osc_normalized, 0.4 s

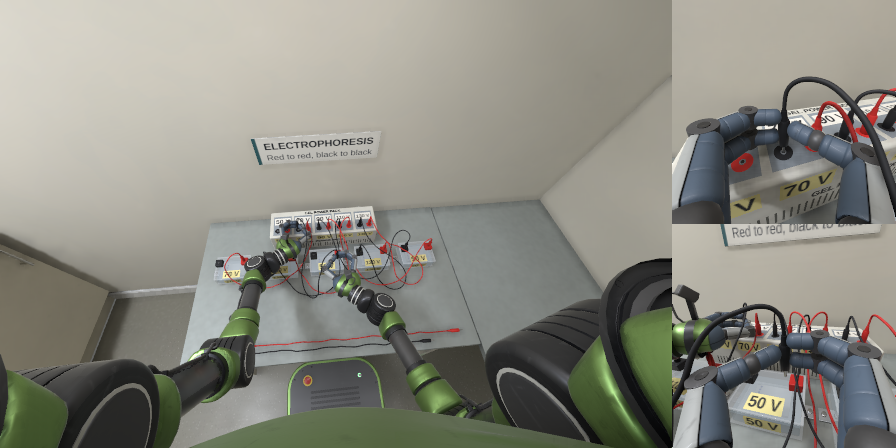R 494 -46 991, 98 21 0, 21 -98 7, 6, tips 0 -11 128, 12 11 131, -12 12 131. L 654 90 959, 95 -30 -6, -31 -95 -7, 6, tips 0 12 128, 12 -11 130, -12 -11 131. Base. Camera 101 -7 1777, 55 -5 -84, -9 -100 0

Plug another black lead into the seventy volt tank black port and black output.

[0.000, 0.000, 0.000, 0.000, 0.000, 0.000, 1.00, 0.000, 0.000, 0.000, 0.000, 0.000, 0.000, 0.000, 0.000, 0.000, -0.004, 0.003, -0.010, 0.018, 0.059, 0.003, 1.00, 0.000, 0.000, 0.000, 0.000, 0.000, 0.000, 0.000, 0.000, 0.000, 0.000, 0.000, 0.000]
